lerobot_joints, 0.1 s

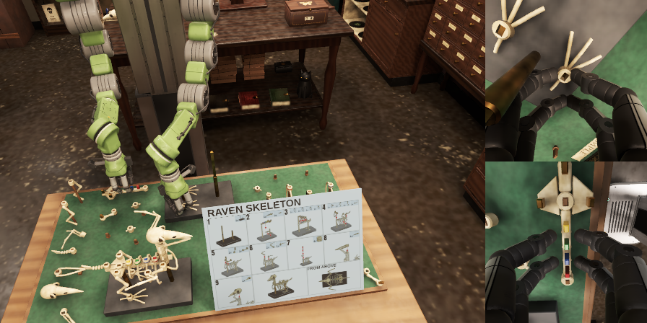R joints -7 -31 68 64 136 126 -36, 430 -153 52, -1 1 -100, -100 1 1, 19, tips 18 -18 146, 18 17 146, -18 17 146, -18 -17 146. L joints -19 20 26 54 134 124 10, 574 45 60, 2 4 -100, 81 58 4, 10, tips 18 11 145, 18 -15 146, -18 -4 146, -18 6 146. Torso joints 834. Base. Camera 1360 178 979, -72 8 -69, 14 99 -4
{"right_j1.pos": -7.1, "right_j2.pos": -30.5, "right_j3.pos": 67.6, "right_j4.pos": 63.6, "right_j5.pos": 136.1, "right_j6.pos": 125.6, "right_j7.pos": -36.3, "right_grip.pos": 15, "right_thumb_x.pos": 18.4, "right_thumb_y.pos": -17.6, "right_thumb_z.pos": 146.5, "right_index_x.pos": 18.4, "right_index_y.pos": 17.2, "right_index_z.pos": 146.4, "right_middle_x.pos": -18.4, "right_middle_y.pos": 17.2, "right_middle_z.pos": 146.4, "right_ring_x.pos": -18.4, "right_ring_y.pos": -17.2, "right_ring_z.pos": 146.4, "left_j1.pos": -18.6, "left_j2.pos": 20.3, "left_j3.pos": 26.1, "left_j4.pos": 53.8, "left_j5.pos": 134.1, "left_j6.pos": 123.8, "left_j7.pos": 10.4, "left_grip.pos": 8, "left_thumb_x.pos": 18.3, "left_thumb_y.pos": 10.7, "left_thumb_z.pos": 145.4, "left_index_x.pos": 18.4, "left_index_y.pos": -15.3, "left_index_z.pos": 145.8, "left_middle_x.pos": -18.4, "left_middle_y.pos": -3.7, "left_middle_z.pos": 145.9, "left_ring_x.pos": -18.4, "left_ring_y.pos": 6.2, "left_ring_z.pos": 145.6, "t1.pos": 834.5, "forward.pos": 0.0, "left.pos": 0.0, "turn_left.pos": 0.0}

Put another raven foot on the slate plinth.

{"right_j1.pos": -7.1, "right_j2.pos": -30.5, "right_j3.pos": 67.6, "right_j4.pos": 63.6, "right_j5.pos": 136.1, "right_j6.pos": 125.6, "right_j7.pos": -36.3, "right_grip.pos": 15, "right_thumb_x.pos": 18.4, "right_thumb_y.pos": -17.6, "right_thumb_z.pos": 146.5, "right_index_x.pos": 18.4, "right_index_y.pos": 17.6, "right_index_z.pos": 146.5, "right_middle_x.pos": -18.4, "right_middle_y.pos": 17.6, "right_middle_z.pos": 146.5, "right_ring_x.pos": -18.4, "right_ring_y.pos": -17.6, "right_ring_z.pos": 146.5, "left_j1.pos": -18.6, "left_j2.pos": 20.7, "left_j3.pos": 25.2, "left_j4.pos": 53.6, "left_j5.pos": 134.9, "left_j6.pos": 122.4, "left_j7.pos": 11.3, "left_grip.pos": 0, "left_thumb_x.pos": 18.3, "left_thumb_y.pos": -6.9, "left_thumb_z.pos": 135.9, "left_index_x.pos": 18.4, "left_index_y.pos": 12.6, "left_index_z.pos": 131.8, "left_middle_x.pos": -18.4, "left_middle_y.pos": 23.2, "left_middle_z.pos": 128.9, "left_ring_x.pos": -18.4, "left_ring_y.pos": -20.6, "left_ring_z.pos": 129.7, "t1.pos": 834.5, "forward.pos": 0.0, "left.pos": 0.0, "turn_left.pos": 0.0}
